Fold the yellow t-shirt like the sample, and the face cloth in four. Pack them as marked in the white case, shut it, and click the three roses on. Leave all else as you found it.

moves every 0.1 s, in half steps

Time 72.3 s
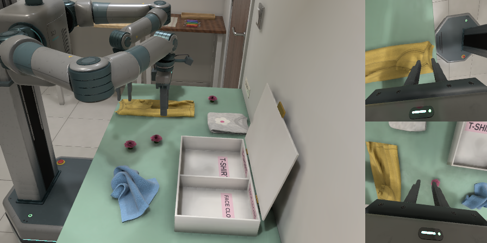C532 R487653507500600502495502400039e444586432 L441670559500600500400500503036e475593636

R469496444e464492462 L498510501500502500500
R480498463e479496479
hold
hold
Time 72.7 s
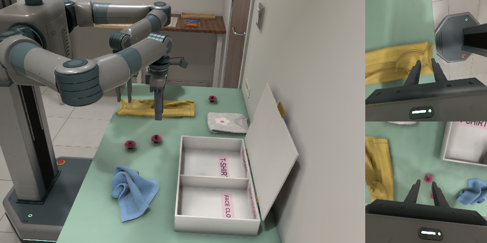C532 R483653499500600500495500400039e439585427 L441672559500600500400500504036e475594636

hold
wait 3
R498496505
L497498504
hold
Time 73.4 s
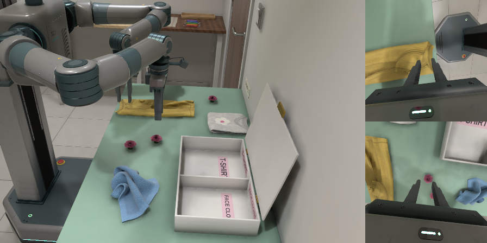C532 R483653499500600500495500400039e439585427 L441672559500600500400500504036e475594636

hold
R497498504
L499500503
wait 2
L497508504499498494500
L497516504498496487500
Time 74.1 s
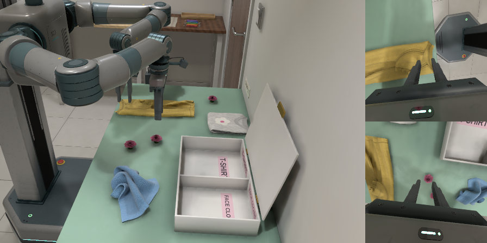C532 R483653500500600500495500400039e439585427 L441672560500600500400500504036e475594637

L495524503500494482500
L496524502500494480500
L496518502
hold
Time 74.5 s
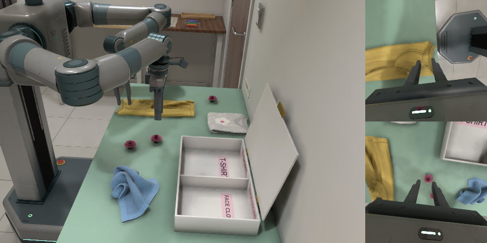C532 R483653500500600500495500400039e439585427 L441676560510600500400510501036e475596633

hold
L499500503499500498500
L498498501
hold
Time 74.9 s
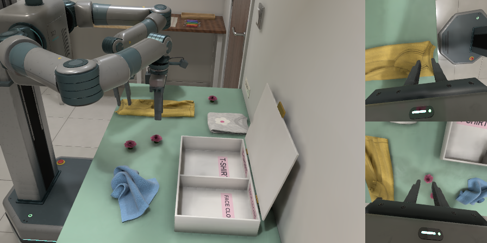C532 R483653500500600500495500400039e439585427 L441676560511599500401511500036e475597632

L498500501
L499508503
L501516502
L501522502
